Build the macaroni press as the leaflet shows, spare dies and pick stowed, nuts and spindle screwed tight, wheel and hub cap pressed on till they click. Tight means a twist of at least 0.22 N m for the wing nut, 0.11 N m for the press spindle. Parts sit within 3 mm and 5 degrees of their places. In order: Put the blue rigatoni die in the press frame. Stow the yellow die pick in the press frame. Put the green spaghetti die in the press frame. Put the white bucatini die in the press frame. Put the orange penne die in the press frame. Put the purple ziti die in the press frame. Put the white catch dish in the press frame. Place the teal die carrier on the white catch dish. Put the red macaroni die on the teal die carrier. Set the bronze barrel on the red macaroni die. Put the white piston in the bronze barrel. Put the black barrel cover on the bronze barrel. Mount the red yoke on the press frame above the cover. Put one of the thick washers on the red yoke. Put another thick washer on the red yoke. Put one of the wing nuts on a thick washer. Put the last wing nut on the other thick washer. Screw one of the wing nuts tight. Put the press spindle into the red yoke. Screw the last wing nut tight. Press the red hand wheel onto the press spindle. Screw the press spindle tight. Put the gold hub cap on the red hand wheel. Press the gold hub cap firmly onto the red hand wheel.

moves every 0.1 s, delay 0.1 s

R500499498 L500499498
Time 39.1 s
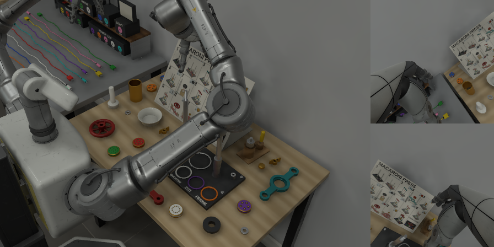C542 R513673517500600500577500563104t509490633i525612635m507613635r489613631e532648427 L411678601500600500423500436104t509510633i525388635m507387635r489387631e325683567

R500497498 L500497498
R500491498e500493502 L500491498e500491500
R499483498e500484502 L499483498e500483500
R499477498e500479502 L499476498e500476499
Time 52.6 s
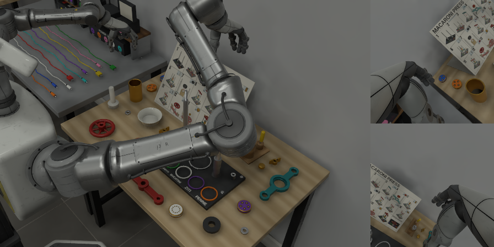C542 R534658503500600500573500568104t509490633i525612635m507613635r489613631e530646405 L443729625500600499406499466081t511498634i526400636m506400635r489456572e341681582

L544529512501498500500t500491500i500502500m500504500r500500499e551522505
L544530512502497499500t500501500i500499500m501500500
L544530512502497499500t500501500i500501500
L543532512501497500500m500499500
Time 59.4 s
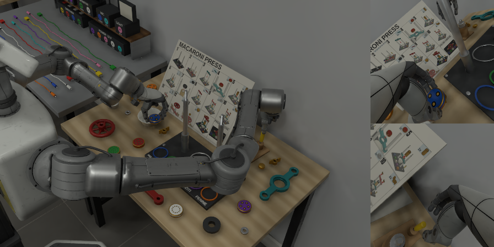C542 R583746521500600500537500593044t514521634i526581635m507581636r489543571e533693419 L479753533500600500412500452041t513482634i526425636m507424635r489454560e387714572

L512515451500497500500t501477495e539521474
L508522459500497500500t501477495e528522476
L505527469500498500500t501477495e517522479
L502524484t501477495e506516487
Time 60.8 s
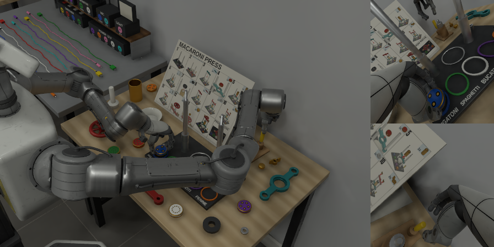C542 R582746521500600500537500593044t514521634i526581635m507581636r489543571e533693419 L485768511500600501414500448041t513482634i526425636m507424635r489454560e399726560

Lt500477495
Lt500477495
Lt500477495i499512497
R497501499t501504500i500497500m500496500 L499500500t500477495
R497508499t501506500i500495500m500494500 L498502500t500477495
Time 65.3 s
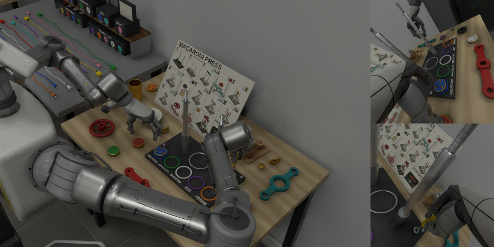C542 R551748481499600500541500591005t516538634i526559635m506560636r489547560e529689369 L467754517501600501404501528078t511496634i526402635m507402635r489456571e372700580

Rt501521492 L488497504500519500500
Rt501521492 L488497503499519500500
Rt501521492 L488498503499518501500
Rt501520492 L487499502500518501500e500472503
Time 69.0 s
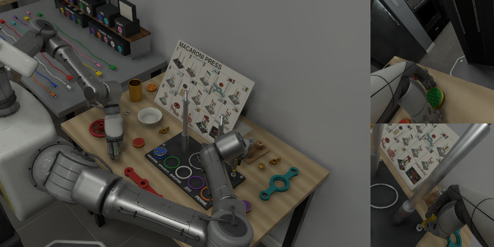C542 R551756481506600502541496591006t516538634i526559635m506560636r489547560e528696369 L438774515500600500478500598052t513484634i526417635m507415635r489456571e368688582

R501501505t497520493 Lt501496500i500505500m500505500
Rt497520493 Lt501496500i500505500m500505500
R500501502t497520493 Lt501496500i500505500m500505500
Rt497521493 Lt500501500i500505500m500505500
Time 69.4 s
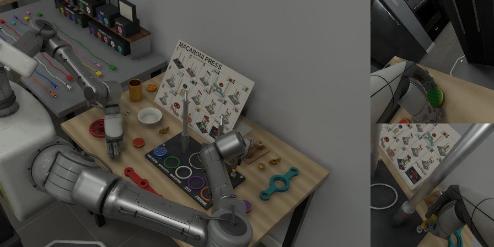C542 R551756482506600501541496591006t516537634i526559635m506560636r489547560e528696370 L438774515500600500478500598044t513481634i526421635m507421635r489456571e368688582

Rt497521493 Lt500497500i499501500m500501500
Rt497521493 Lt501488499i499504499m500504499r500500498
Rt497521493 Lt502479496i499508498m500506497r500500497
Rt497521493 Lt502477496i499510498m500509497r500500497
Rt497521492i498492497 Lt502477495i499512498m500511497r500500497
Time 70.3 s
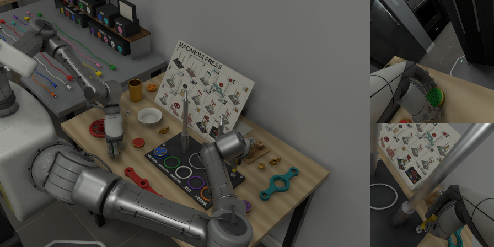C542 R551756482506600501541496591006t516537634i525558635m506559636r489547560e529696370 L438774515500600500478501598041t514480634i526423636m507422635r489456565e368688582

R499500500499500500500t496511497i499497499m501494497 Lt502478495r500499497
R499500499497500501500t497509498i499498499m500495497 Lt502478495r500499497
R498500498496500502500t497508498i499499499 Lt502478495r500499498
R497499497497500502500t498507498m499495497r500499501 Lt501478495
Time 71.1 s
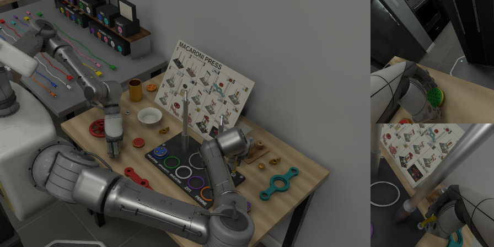C542 R550756481503600496541502591008t516536635i526560635m507560636r489546563e529694371 L438774515500600500478501598041t514479634i526423636m507422635r489453560e367688582

Rt499505499 Lt502478495
Rt499505499r500499502 Lt502478495
Rt499505499 Lt502478495
Rt500499500i500501500m500501500 Lt502478495
Lt502478495
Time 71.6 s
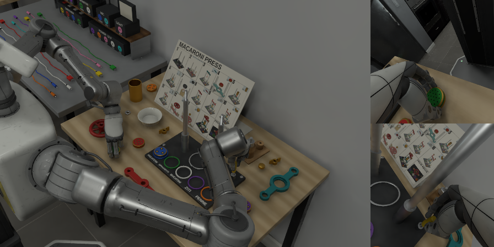C542 R550756480503600496541502591009t516535635i526560635m507561636r489544566e529694371 L438774515500600500478501598041t514479634i526423636m507422635r489453560e367688582

Lt502478495
Rt500499500i500501500m500501500 Lt502478495
Lt502478495
Lt502478495
Ri500501500m500501500 Lt502478495
Rt500499500 Lt502478495
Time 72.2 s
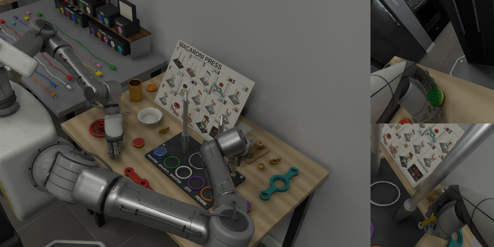C542 R550756480503600496541503591012t516533635i526562635m507562636r489544566e529694371 L438774515500600500478501598041t514479634i526423636m507422635r489453560e367688582

Lt502478495
Ri500501500m500501500 Lt502478495
Lt502478495
Rt500499500 Lt502478495
Ri500501500m500501500 Lt502478495
R499498500t501504499i500502500m500502499r500499505 Lt502478495
R499494500t500501499i500505500m500505499 Lt502478495
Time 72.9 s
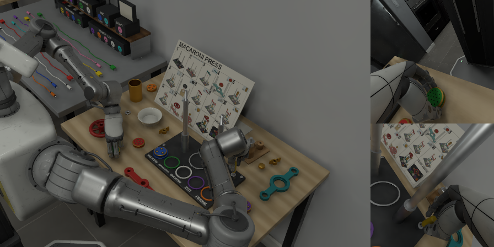C542 R550756480503600496541503591015t516533635i526564635m507564636r489544567e529694371 L438774515500600500478501598041t514479634i526423636m507422635r489453560e367688582

R499488500t499497499i500508500m500508499 Lt502478495
R499481499t499491500i500510500m500510500 Lt502478495
R499477499t499492500i500509500m500508500 Lt502478495
R498480500i500505500 Lt502478495
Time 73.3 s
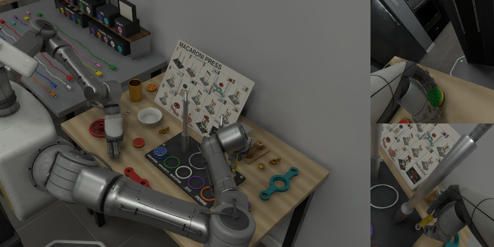C542 R550749480503600496541502591031t515527634i526574635m507575635r489543571e530690371 L438774515500600500478500598041t514479634i526423636m507422635r489453560e367688582

R499486500 Lt502478495
R499493500 Lt502478495
R499497500 Lt502478495
Lt502478495
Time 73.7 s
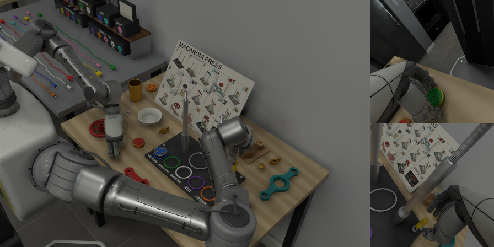C542 R550745480503600496541503591035t514525634i526576635m507577635r489543571e530688371 L438774515500600500478501598041t514479634i526423636m507422635r489453560e367688582

Lt502478495
Lt502478495
R501502502502500501500 Lt502478495
R503506504504500503500 Lt502478495
R502514503 Lt502478495
R500521501502500501500 Lt502478495
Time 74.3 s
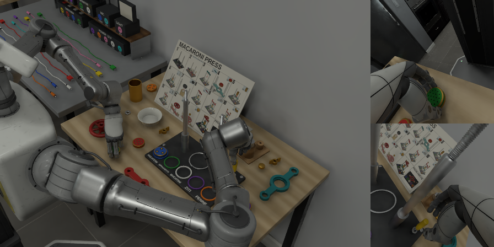C542 R551747482501600499541501591035t514525634i526576635m507577635r489543571e530691371 L438774515500600500478501598041t514479634i526423636m507422635r489453560e367688582

R499520501 Lt502478495
R499515500 Lt502478495
R499508500 Lt502478495
Lt502478495
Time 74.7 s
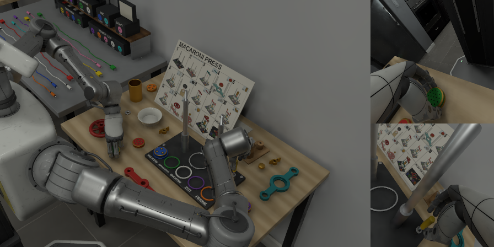C542 R551755482500600500541500591035t514525634i526576635m507577635r489543571e529695371 L438774515500600500478501598041t514479634i526423636m507422635r489453560e367688582

Lt502478495
Lt502478495
Rt500502500i500499500m500499500 Lt502478495
Rt501505500i500495500m500495500 Lt502478495
Lt502478495
Rt501504500i500495500m500495500 Lt502478495
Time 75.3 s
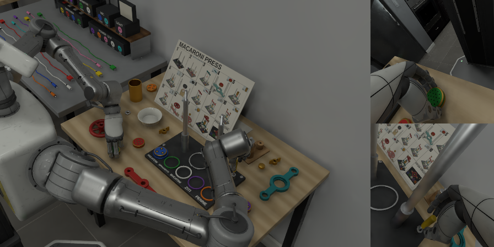C542 R551756482500600500541500591027t515529634i526572635m507573635r489543571e529695371 L438774515500600500478501598041t514479634i526423636m507422635r489453560e367688582

Rt501504500i500495500m500495500 Lt502478495
Ri500495500m500495500 Lt502478495
Rt501503500i500495500m500495500 Lt502478495
Rt501503500i500495500m500495500 Lt502478495
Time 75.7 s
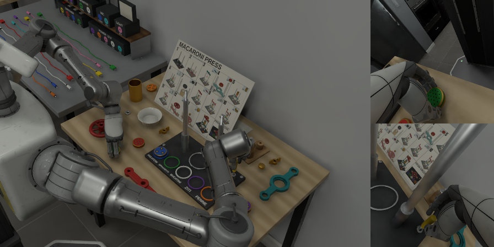C542 R551756482500600500541500591018t516533634i526567635m507567635r489543571e529695371 L438774515500600500478501598041t514479634i526423636m507422635r489453560e367688582

Rt501504500i500495500m500495500 Lt502478495
Ri500495500m500495500 Lt502478495
Rt500499500i500495500m500495500 Lt502478495
Ri500494500m500495500 Lt502478495
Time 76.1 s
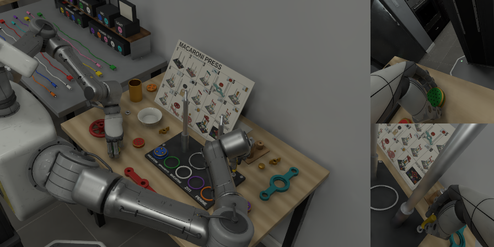C542 R551756482500600500541500591010t516535634i526561636m507561636r489543571e529695371 L438774515500600500478500598041t514479634i526423636m507422635r489453560e367688582

Rt500504499i499498499m500498499 Lt502478495
Rt502515496i499497498m500497497r500501498 Lt502478495
Rt503523493i498495497m499494496r500500497 Lt502478495
Rt502523492i498491496m499491495r500500497 Lt502478495
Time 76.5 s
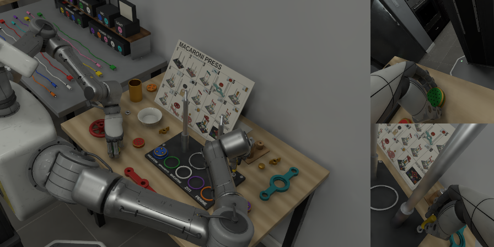C542 R551756482500600500541500591007t516537634i526560635m507561635r489544569e529695371 L438774515500600500478501598041t514479634i526423636m507422635r489453560e367688582

Rt502520493i498489496m499490495r500500497 Lt502478495
Rt502520493r500500497 Lt502478495
Rt502520493r500500497 Lt502478495
Rt502520493r500501497 Lt502478495
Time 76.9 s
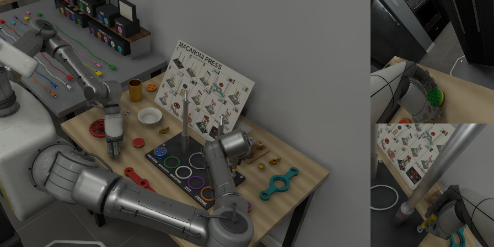C542 R551756482500600500541500591006t516538634i527559635m507560635r489544565e529695371 L438774515500600500478500598041t514479634i526423636m507422635r489453560e367688582

Rt502520493r500501497 Lt502478495
Rt501520493r500501497 Lt502478495
Rt501520493 Lt502478495
Rt501520493r500501498 Lt502478495
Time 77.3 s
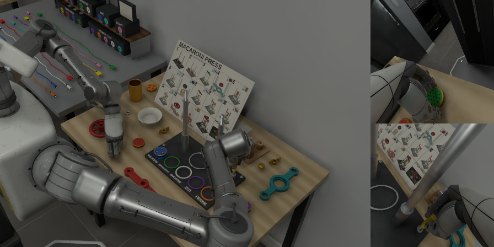C542 R551756482500600500541500591006t516538634i527559635m506560635r489545562e529695371 L438774515500600500478500598041t514479634i526423636m507422635r489453560e367688582

R499495499t501520493 Lt502478495
R499491498t501520493r500502499 Lt502478495
R498487497t501519493e502488501 Lt502478495
R498485497t501519493e502487500 Lt502478495
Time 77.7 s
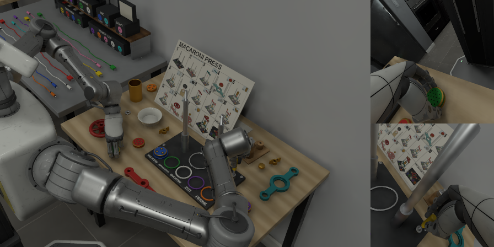C542 R551753481500600500541500591006t517538634i527559635m506560635r489547560e529692370 L438774515500600500478501598041t514479634i526423636m507422635r489453560e367688582

R498486498t501519493m500491496e501492500 Lt502478495
R498490498t501519493 Lt502478495
R499494498t501519493 Lt502478495
Rt501519493 Lt502478495
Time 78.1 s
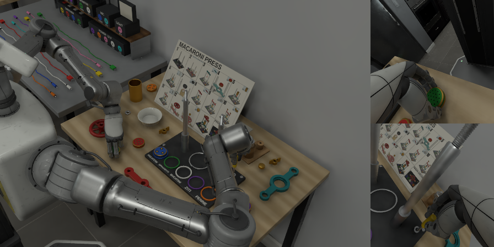C542 R551749480500600500541500591006t516538634i527559635m507560635r489547560e529689369 L438774515500600500478501598041t514479634i526423636m507422635r489453560e367688582

Rt501519493 Lt502478495
Rt501519493 Lt502478495
Rt501519493 Lt502478495
R499499500502500500500t501519493 Lt502478495
R498499499504500499500t501519493 Lt502478495
R498500497506500498500t501519493i496490496 Lt502478495
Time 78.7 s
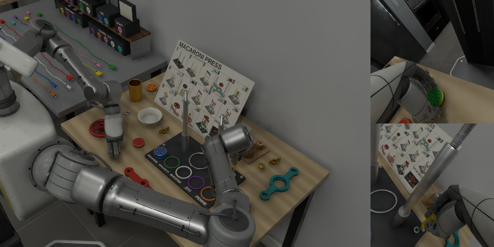C542 R551749480501600503541497591006t516538634i527559635m507560635r489547560e529690368 L438774515500600500478501598041t514479634i526423636m507422635r489453560e367688582

R499501497507500498500t501519493 Lt502478495
R499505498505500499500t501519493 Lt502478495
R499509499t501519493 Lt502478495
R499511500501500499500t501519493 Lt502478495
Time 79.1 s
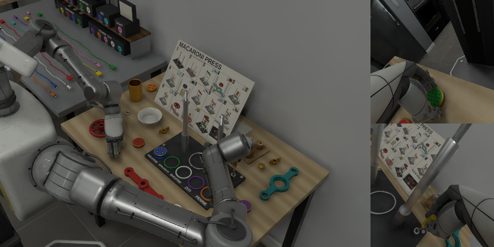C542 R551751480502599510541490591006t516538634i525560635m507560635r489547560e527693364 L438774515500600500478500598041t514479634i526423636m507422635r489453560e367688582

R499512501t501519493 Lt502478495
R499511502t501519493 Lt502478495
R500508503t501519493 Lt502478495
R501504504t501519493 Lt502478495
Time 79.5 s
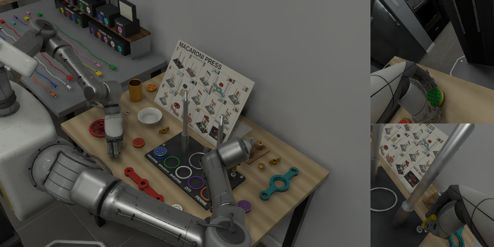C542 R551756481503599510541489591006t516538634i525560635m507560635r489547560e527697365 L438774515500600500478500598041t514479634i526423636m507422635r489453560e367688582

R501501504t501519493 Lt502478495
R501501503t501519493 Lt502478495
R500500502t501519493 Lt502478495
Rt501520493 Lt502478495
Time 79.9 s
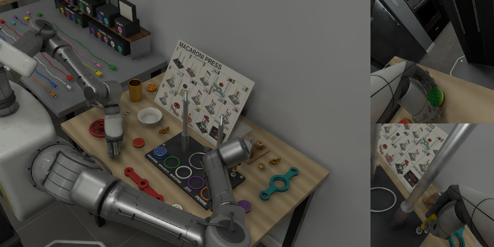C542 R552756482503599510541490591006t516537634i525560635m507560635r489547560e527697366 L438774515500600500478500598041t514480634i526423636m507422635r489453560e368688582

Rt501520493 Lt502478495
Rt500517494i498490496m499493496 Lt502478495m499510497
R499500501499500501500t499513496i499493497m499495498 Lt502478495
R499500500497500501500t499509497i499494498m499496498 Lt502478495
R499500500494500502500t499507498i499496498m500497499 Lt502478495m500510497
R498499499492500504500t498505499i499496499m500498499 Lt502478495
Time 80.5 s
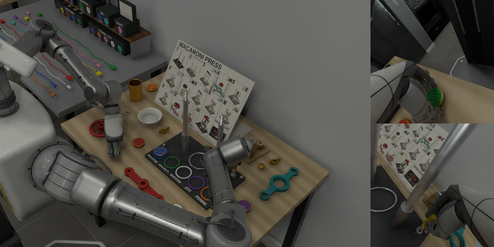C542 R551756482502600507541493591007t516537634i526560635m506560635r489547560e528695369 L438774515500600500478501598041t514479634i526423636m506422635r489453560e368688582

R497499497493500503500t498504499i499497499r500499501 Lt502478495
R497499496496500502500t498504499m500499500r500499502 Lt502478495
R497499497498500501500t498504499r500499503 Lt502478495
R498499498t498504499i500498499r500499503 Lt502478495
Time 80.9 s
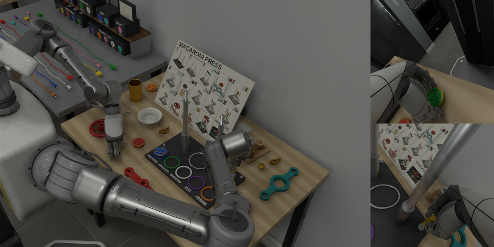C542 R551756480497600499541503591008t516536634i525560635m506560635r489546562e529693370 L438774515500600499478501598041t514479634i526423636m507422635r489453560e368688582

Rt498504499r500499503 Lt502478495
R499499499t499504499 Lt502478495
Rt499503499r500499502 Lt502478495
Rt499503499i499499500 Lt502478495
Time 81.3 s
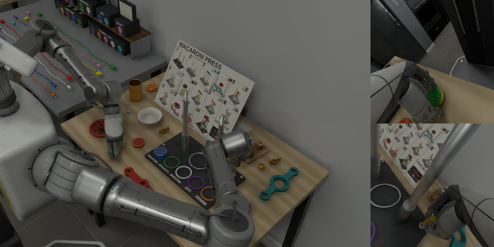C542 R550756480497600498541503591009t516535634i526560635m506561635r489545565e529693370 L438774515500600499478501598041t514479634i526423636m507422635r489453560e367688582

Rt500498500i500501500m500501500 Lt502478495
Lt502478495
Rt500498500i500501500 Lt502478495
Rt500498500i500501500m500501500 Lt502478495
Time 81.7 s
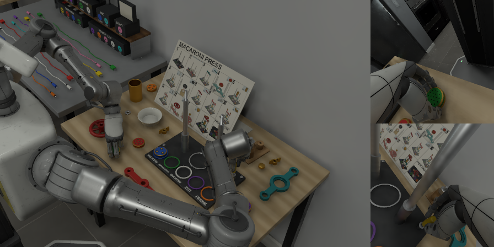C542 R550756480497600498541503591012t516533634i526561635m506561636r489544566e529693370 L438774515500600500478501598041t514479634i526423636m507422635r489453560e367688582

Rt500498500 Lt501478495
Rt500497500i500501500 Lt501478495
Rt500497500m500501500 Lt501478495
Rt499497500i500501500 Lt501478495
Rt499496500m500501500 Lt501478495
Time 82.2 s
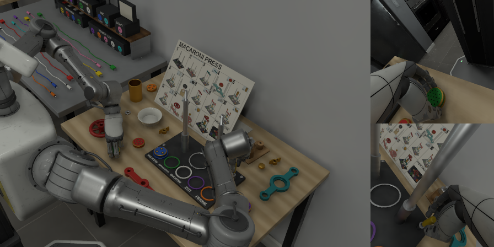C542 R550756480497600498541503591017t515529634i526562635m506563636r489544566e529693370 L438774515500600500478501598041t514479634i526423636m507422635r489453560e367688582

Ri500501500m500501500 Lt501478495
Rt499496500 Lt501478495
Ri500501500m500501500 Lt501478495
Rm500501500 Lt501478495
Rt501507500i500506500m500506500r500499505 Lt501478495
R499494500t501504500i500509500m500509500 Lt501478495
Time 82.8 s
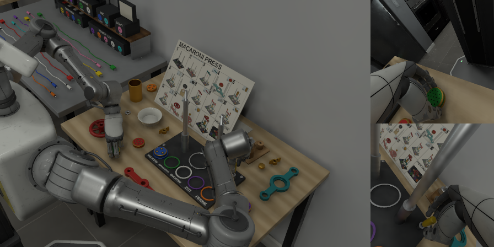C542 R550756480497600498541503591023t514525634i526564635m506564636r489544566e529693370 L438774515500600500478501598041t514479634i526423636m507422635r489453560e367688582

R499488500t500499500i500511501m500511500 Lt501478495
R499481500i500508501 Lt501478495
R499477500i500504500 Lt501478495
R499479499 Lt501478495
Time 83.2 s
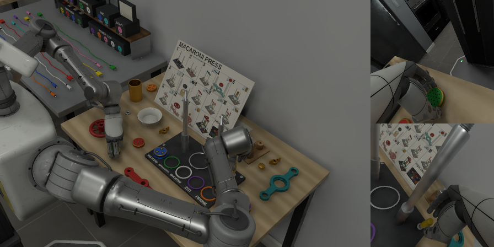C542 R550750480497600498541503591034t514526634i526576636m506576635r489543571e529689370 L438774515500600500478501598041t514479634i526423636m507422635r489453560e367688582

R499486499 Lt501478495
R498493500 Lt501478495
Lt501478495
Lt501478495
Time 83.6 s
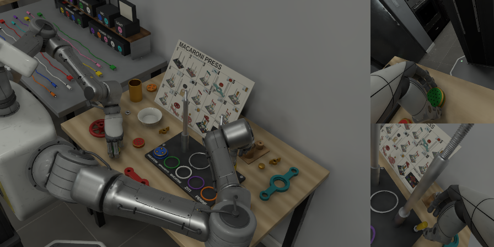C542 R550745480497600498541503591035t514525634i526576635m506576636r489543571e530687370 L438774515500600500478501598041t514479634i526423636m507422635r489453560e367688582

Lt501478495
R499498500 Lt501478495
R500490499500499500500t499496500i500504500m500504500 L499492499t501478495
R501482497500497500500t499493500i500508500m500507500 L500483499t501478495
R502480493500493500500t498490500i500510500m500510500 L508474498501495500500t501478495i498512497
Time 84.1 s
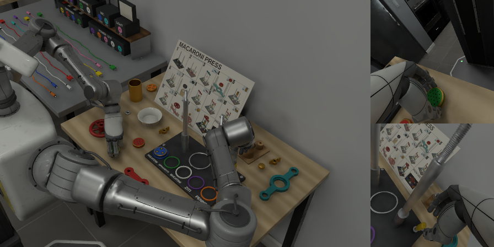C542 R551742480497600498539503592042t514522634i526580635m506580636r489543571e530684369 L438771515500600500478501598041t514479634i526423636m507422635r489453560e367686583

R502483490500490499500t498489500i500511500m500511500 L517470496500490500500t501478495
R502488488501488499500t498489500i500511500m500511500 L527472493500485500500t501478495
R502494486500488500500t498489499i500511500m500511500 L533478491500482500500t501478495
R500498484500487500500 L537482490500481500500t501478495
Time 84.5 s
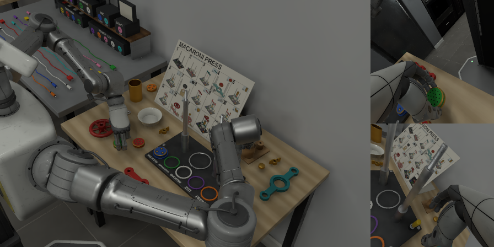C542 R552737475498600498523502597070t512508634i526594636m506594636r489543571e528679365 L449760512500600500459500591041t514479634i526423636m507422635r489453560e372682582

R497500483500485500500 L539486489500480499500t501478495
R493503480500483500500 L539490488500480499500t501478495
R489505479500482500500 L539493487500481499500t501478495
R485508478500482500500 L538496487500481499500t501478495
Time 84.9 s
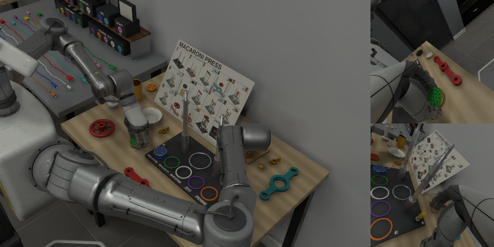C542 R550738466499600498499502600077t511504634i526598635m506598636r489543571e526675359 L466755507499600500434499575041t514479634i526423636m507422635r489453560e383687580

R481510479500482500500 L536500488500480499500t501478495
R477511480500481500500 L535502489500480498500t501478495
R473512480500481501500e496497493 L533505490500480499500t501478495
R470513482500481501500 L531508491501481499500t501478495
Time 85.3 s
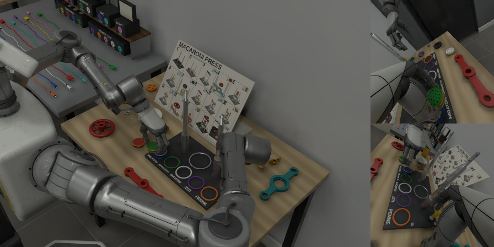C542 R541743458500600499471501596077t511504634i526598635m506598636r489543571e523673354 L481756502499600499415499553041t514479634i526423636m507422635r489453560e394699574

R467514483500481500500 L530511491501481499500t501478495
R464515484500481500500 L527515493500482499500t501478495e520528481
R462515485500482501500 L522519495500484499500t501478495e516527481
R460515487500482501500 L513519497501489499500t500478495e509522486
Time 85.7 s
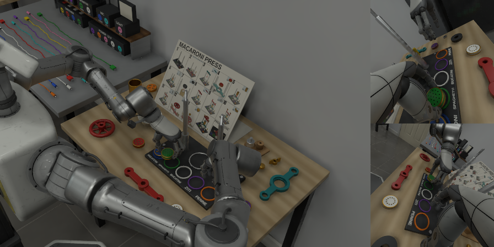C542 R526750451500600500446500584077t511504634i526598635m506598636r489543571e521673351 L493763499499600499404499529041t514479634i526423636m507422635r489453560e403710566

R457516489499481500500 L504517498t500478495e503517491
R456516491499481500500 L499510500t500478495e499509497
R456517493500482501500 Lt500478495e499504499
R460518495500484501500 L499500500t500478495
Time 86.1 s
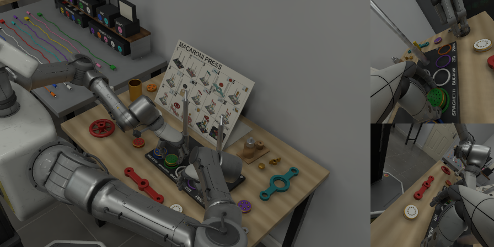C542 R508757447500600500425500566077t511504634i526598635m506598636r489543571e521677351 L495768499500600500403500525040t514479634i526423635m506423635r489453560e404714564

R467519497500487501500 Lt500478495
R480518499500492500500 Lt501481496i499511498m500510498
R492515500 Lt501481495m500510497
R498508500 Lt501480495
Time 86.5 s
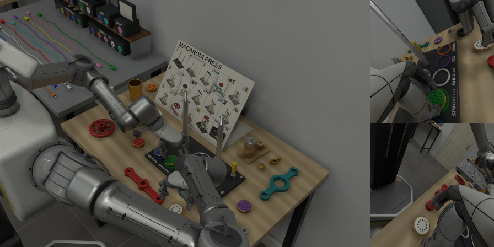C542 R499765446500600500417500556077t511504634i526598635m506598636r489543571e523684353 L495768499500600500403500525032t515474634i526426635m507426635r489453560e404715564

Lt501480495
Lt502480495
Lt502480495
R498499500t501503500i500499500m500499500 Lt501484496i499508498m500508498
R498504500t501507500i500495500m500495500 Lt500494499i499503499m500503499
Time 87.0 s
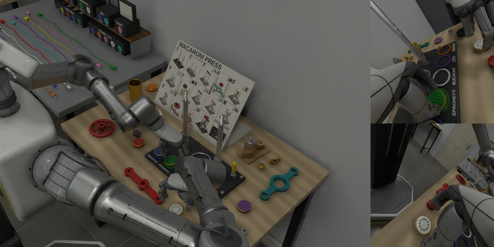C542 R499766446500600500417500556077t511505634i526598635m506598636r489543571e523684353 L495768499500600500403500525032t515474634i526426635m507426635r489453560e404715564

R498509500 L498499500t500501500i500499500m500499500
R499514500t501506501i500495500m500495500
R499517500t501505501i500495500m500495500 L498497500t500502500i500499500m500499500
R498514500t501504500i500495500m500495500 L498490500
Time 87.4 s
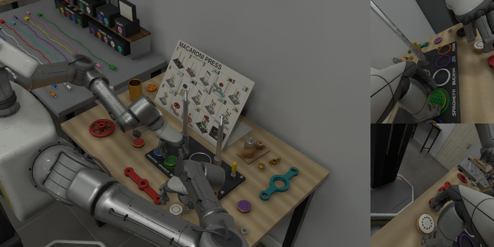C542 R499772446500600500417500556062t512513634i526591635m506591636r489543571e523688354 L495768499500600500403500525034t514475634i526425635m507424635r489453560e404714564

R498509500i500495500m500495500 L498481501t499503500i500497500m500497500
R499504500t501503500i500495500m500495500 L494473504500502500500t499506500i500493500m500494500r500502504
Rt501503500i500495500m500495500 L488467509500503500500t499509500i500491500m500491500r500501505e493472515
Rt501504500i500495500m500495500 L480467521t498510500i500489500m500489500r500501506e481470520
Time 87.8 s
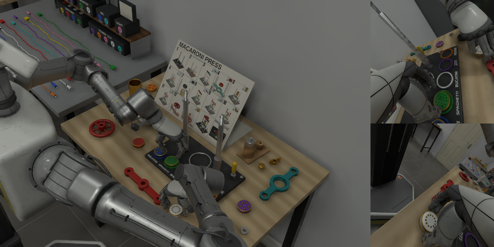C542 R499774446500600500417500556053t513517634i526585635m506586635r489543571e523690355 L492757501500600500404500528046t513481634i526418635m507418635r489454563e402707568

Rt501504500i500495500m500495500 L473471533500499500500t498511500i500489500m500489500r500501506e468472523
Rt501504500i500495500m500495500 L471475542500495500500t498511500i500489500m500489500
Rt500499500i500495500m500495500 L471478545500493500500t499509500i499491500m500491500r500502504
Ri500495500m500495500 L473481547500492500500t499505500
